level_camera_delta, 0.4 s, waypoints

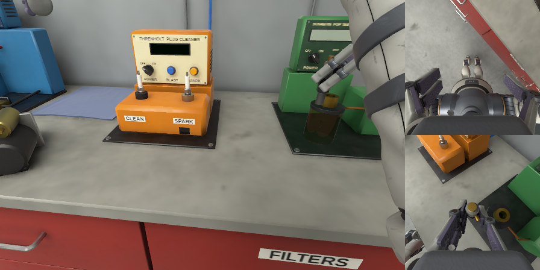R 275 130 476, -44 80 41, 70 2 72, 23. L -147 3 104, 0 100 0, 79 0 62, 120. Camera 325, 0 50 87, 100 0 0

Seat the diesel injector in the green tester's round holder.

R554479554502513500477 L500500500500500500500
